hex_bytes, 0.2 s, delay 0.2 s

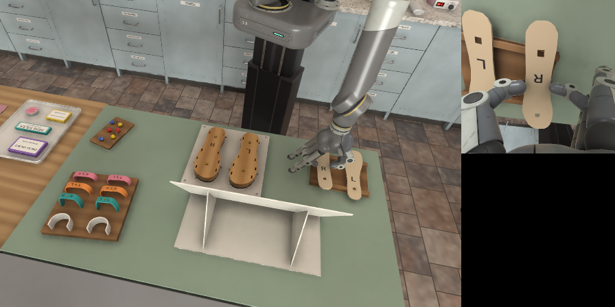R 363 798 670, 0 100 -1, -100 0 7, 37, tips 0 -32 158, 30 108 171, 0 28 160, -30 108 170. Base. Camera 847, 4 75 66, 100 -6 0

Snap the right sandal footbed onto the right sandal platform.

7E097E7CB7FF7FC546D9E800800800800800800800800800800800800800800800
